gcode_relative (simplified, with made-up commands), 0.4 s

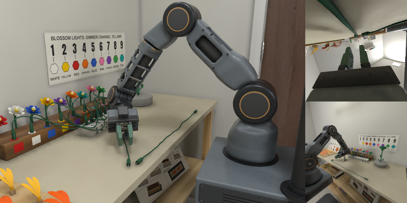R 410 133 54, -50 73 -46, -83 -56 0, 20. Base. Camera 51 790 366, 37 -89 -25, -92 -38 0

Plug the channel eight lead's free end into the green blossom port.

G91 G1 X-25.2 Y33.1 Z-17.5 A0.0 B0.1 C-1.3 S20.0
